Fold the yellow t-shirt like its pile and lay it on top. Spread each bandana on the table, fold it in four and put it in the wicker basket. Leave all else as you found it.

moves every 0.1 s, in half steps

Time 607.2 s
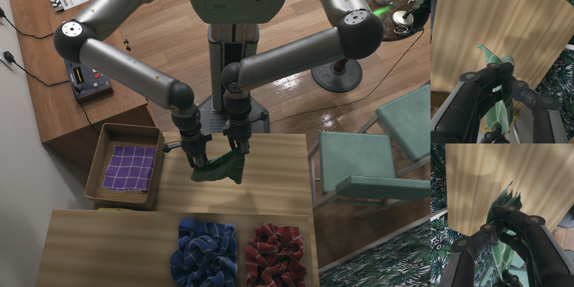C568 R486734328507597479468522592000t500493645i523496645m500510647r477501645e417642375 L519732339507597479532478408000t500512644i523505644m500495648r477502645e579628364

L504498504
hold
hold
hold
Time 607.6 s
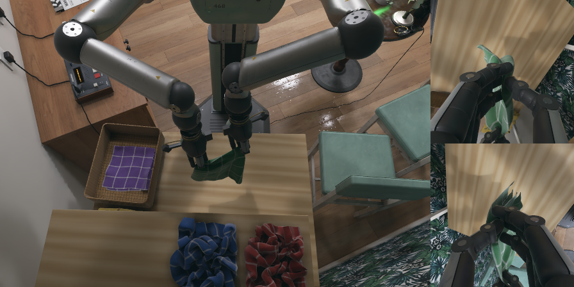C568 R486734328507597479468522592000t500493645i523496645m500510647r477501645e418642375 L520732340507597479532478408000t500512644i523505644m500495648r477502645e579628364

hold
hold
R502498502
hold
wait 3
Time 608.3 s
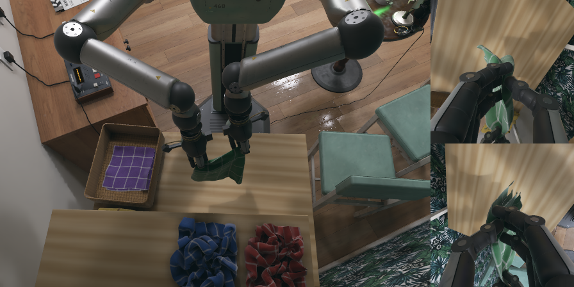C568 R486734328507597479468522592000t500493645i523496645m500510647r477501645e418642375 L520732340507597479532478408000t500512644i523505644m500495648r477502645e579628364

B503497492
B508490477
B513482461
B518476449
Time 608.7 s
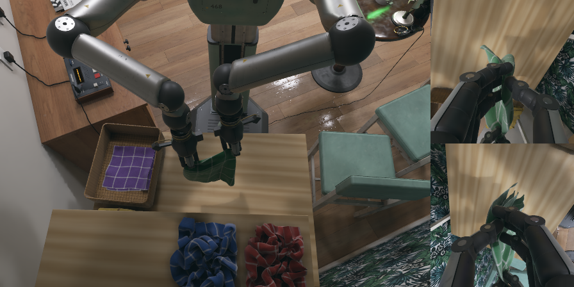C568 R478733328506597478472522593000t500493645i523496645m500510647r477501645e408642378 L513732338505597478528478407000t500512644i523505644m500495648r477502645e568628357

B521471439
B523468433
B523468431
B521470435
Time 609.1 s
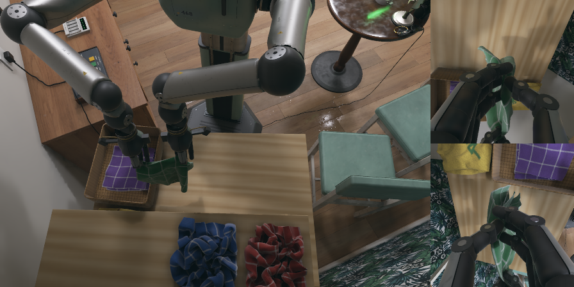C568 R432734330502598478493522597000t500493645i523496645m500510647r477500645e378642393 L467733332502598478507478403000t500512644i523505644m500495648r477502645e531628341

B519473442
B516479453
B511485465
B506492481
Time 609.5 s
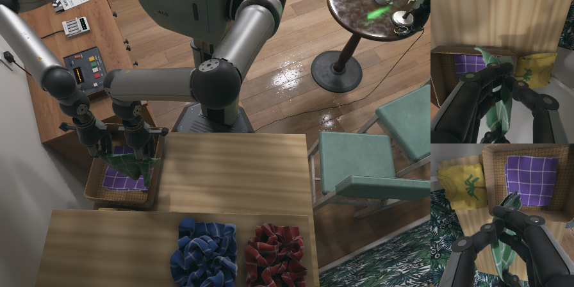C568 R402734338499597477508523597000t500493645i523496645m500510648r477500645e359642409 L437732336499597478492478403000t500512644i523505644m500495648r477502645e503628334

hold
hold
hold
hold
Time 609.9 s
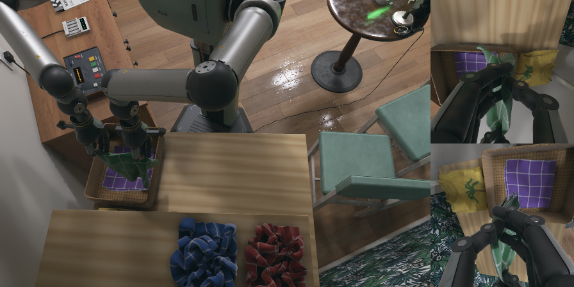C568 R402734339498597478508523597000t500493645i523496645m500510648r477500645e358642409 L437732335498597478492478403000t500512644i523505644m500495648r477502645e501628333

hold
hold
hold
hold
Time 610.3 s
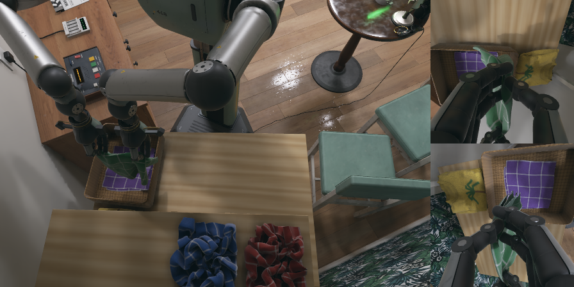C568 R400734339498597478509522597000t500493645i523496645m500510648r477500645e358642410 L436732336498597478491478403000t500512644i523505644m500495648r477502645e500628333

L505498502
hold
hold
hold
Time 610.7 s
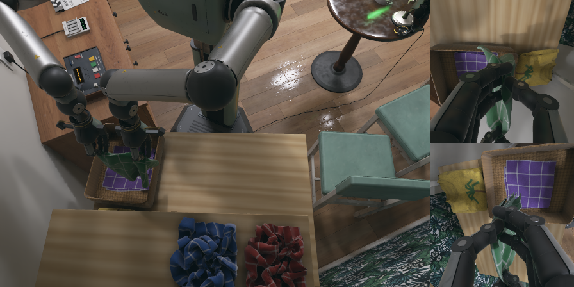C568 R401734339498597478509522597000t500493645i523496645m500510648r477500645e358642410 L437732336498597478491478403000t500512644i523505644m500495648r477502645e500628333

hold
hold
hold
hold
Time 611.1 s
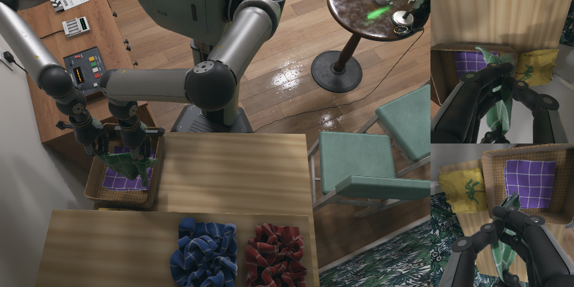C568 R401734339498597478509522597000t500493645i523496645m500510648r477500645e358642410 L436732336498597478491478403000t500512644i523505644m500495648r477502645e500628333

hold
hold
hold
hold
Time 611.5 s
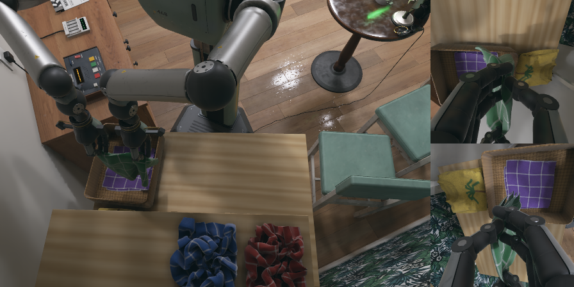C568 R401734339498597478509522597000t500493645i523496645m500510648r477500645e358642410 L436732336498597478491478403000t500512644i523505644m500495648r477502645e500628333

hold
hold
hold
hold
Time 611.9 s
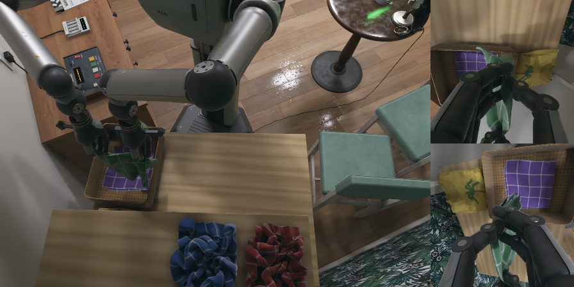C568 R401734339498597478509522597000t500493645i523496645m500510648r477500645e358642410 L436732336498597478491478403000t500512644i523505644m500495648r477502645e500628333

hold
hold
hold
hold
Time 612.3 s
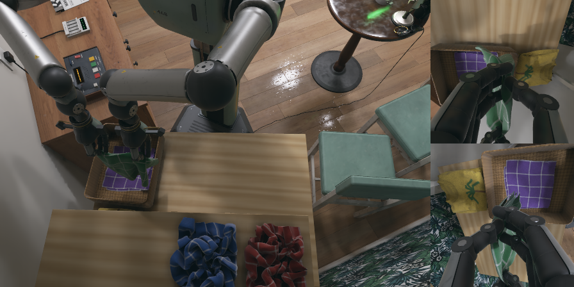C568 R401734339498597478509522597000t500493645i523496645m500510648r477500645e358642410 L436732336498597478491478403000t500512644i523505644m500495648r477502645e500628333

hold
hold
R497498499 L499498498
R494498496 L496498495
R491500495 L491500495
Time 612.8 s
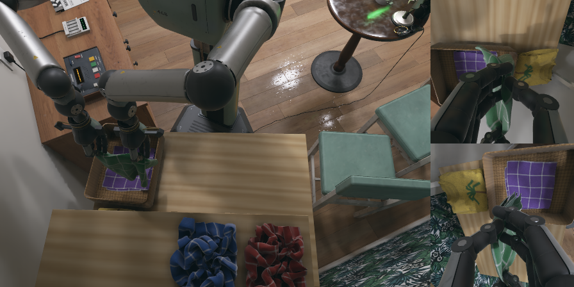C568 R400734338498597478509522597000t500493645i523496645m500510648r477500645e358642410 L435732335498597478491478403000t500512644i523505644m500495648r477502645e500629333

R488500494 L488500493
R485498492500502500500 L486498489500502500500
R484498490 L486498489
R483500488 L483500488
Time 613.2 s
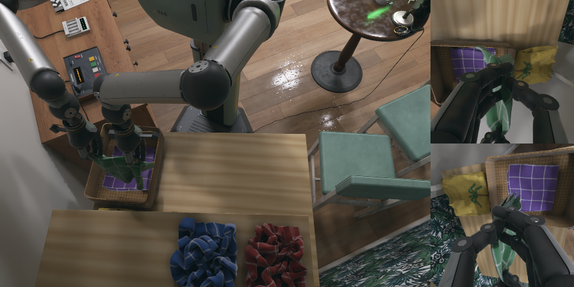C568 R396734336498597478509522597000t500493645i523496645m500510648r477500645e357642410 L432733332498598478490478403000t500512644i523505644m500495648r477502645e498629334

R481502487 L481502487
R478504486500502500500 L480504485
R478504486 L479504483501502502500
R480504485503502501500 L478504482
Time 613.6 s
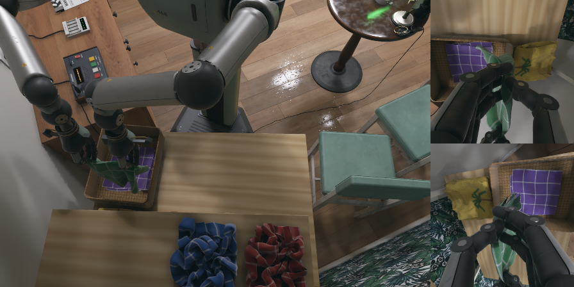C568 R390736332498598478511522597000t500493645i523496645m500510648r477500645e357643410 L426734328497598479490478403000t500512644i523505644m500495648r477502645e494631335

R481504483 L480506481500502500500
R483506482 L483508482
R483510484500502500500 L485508483500502500500
R485512483 L487510482
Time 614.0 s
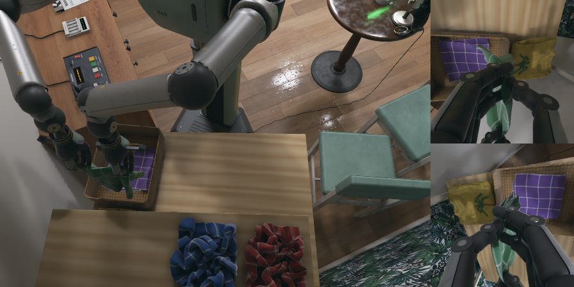C568 R386738328498598480512521597000t500493645i523496645m500510648r477500645e359644408 L422736324498598479488479403000t500512644i523505644m500495648r477502645e491633337

R490516483 L490516483501500502500
R491522482501500502500 L491522482503500501500
R493528481 L493526481
R493532481500500500500 L491532482
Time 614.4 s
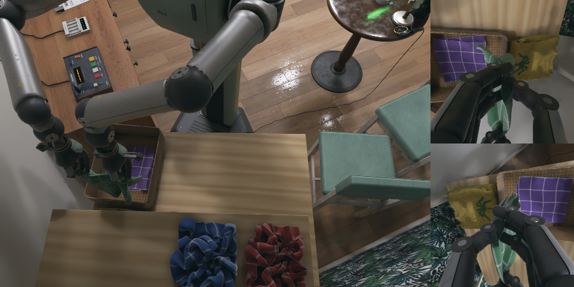C568 R384743324497598480512520597000t500493645i523496645m500510648r477500645e361647405 L419741320498598480488480403000t500512644i523505644m500495648r477502645e488638337

R492536484502500499500 L492536484500500500500
R493538486 L495538485
R497540488 L496540486501500502500
R498540490501500502500 L498542490503500501500
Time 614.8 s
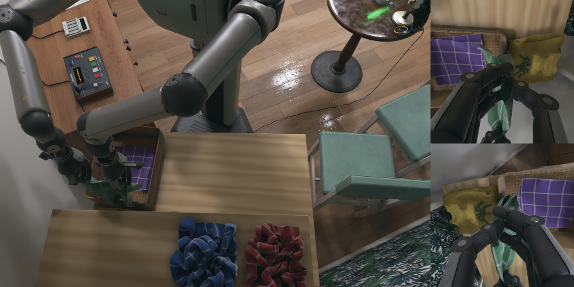C568 R382753320498598481512519598000t500493645i523496645m500510648r477500645e364652401 L417751316498598482488481402000t500512644i523505644m500495648r477502645e485645338

R499540494503500501500 L499540494
R501538497 L501538497
R502538499 L502538499e485524509
R503538501 L503540501e484528508
